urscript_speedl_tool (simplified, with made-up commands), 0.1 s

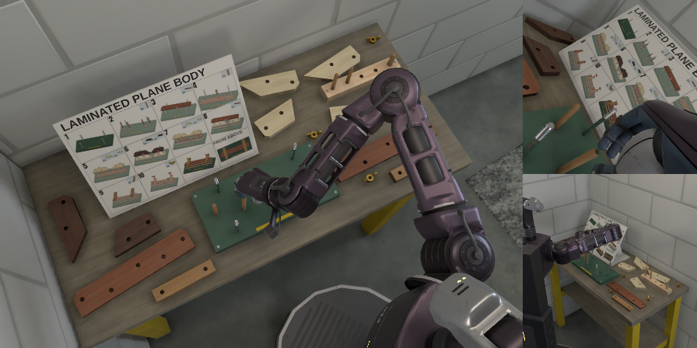R -15 1049 340, -6 100 7, -82 -9 56, 14, tips 13 26 105, 20 52 105, 5 53 105, -8 34 55, -18 33 50. Base. Camera 1177, 1 94 35, 100 -1 0

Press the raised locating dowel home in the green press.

speedl(in_tool([-0.010, -0.011, 0.002, -0.06, 0.03, 0.01]), a=5)
rq_move(211)
set_thumb([0.000, 0.000, 0.000])
set_index([0.000, 0.000, 0.000])
set_middle([0.000, 0.000, 0.000])
set_ring([0.000, 0.000, 0.000])
set_little([0.000, 0.000, 0.000])
set_base([0.000, 0.000, 0.00])
